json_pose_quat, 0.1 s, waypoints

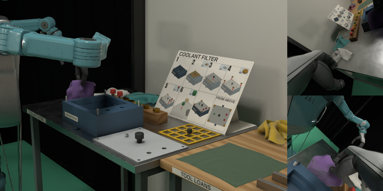R 399 -158 146, 0 12 -99, 1 99 12, 0, tips 18 42 123, 21 58 125, 5 57 125. L 529 208 172, 0 0 -100, -76 65 0, 47, tips 15 -16 124, 21 -78 125, 4 -79 126. Base. Camera -447 -1663 511, 60 76 -24, 79 -62 0
{"right": {"position": [0.399, -0.158, 0.146], "rotation": [0.001, 0.003, 0.998, 0.062], "gripper": 0.000, "thumb": [0.018, 0.042, 0.123], "index": [0.021, 0.058, 0.125], "middle": [0.005, 0.057, 0.125]}, "left": {"position": [0.529, 0.208, 0.172], "rotation": [0.001, 0.419, -0.908, -0.001], "gripper": 0.047, "thumb": [0.015, -0.016, 0.124], "index": [0.021, -0.078, 0.125], "middle": [0.004, -0.079, 0.126]}, "base": [0.000, 0.000, 0.000]}

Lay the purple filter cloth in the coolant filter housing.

{"right": {"position": [0.398, -0.204, 0.138], "rotation": [0.000, 0.008, 0.999, 0.053], "thumb": [0.017, 0.055, 0.118], "index": [0.021, 0.048, 0.122], "middle": [0.005, 0.052, 0.123]}, "left": {"position": [0.529, 0.209, 0.172], "rotation": [0.000, 0.418, -0.909, -0.001], "index": [0.021, -0.077, 0.125], "middle": [0.004, -0.077, 0.126]}}
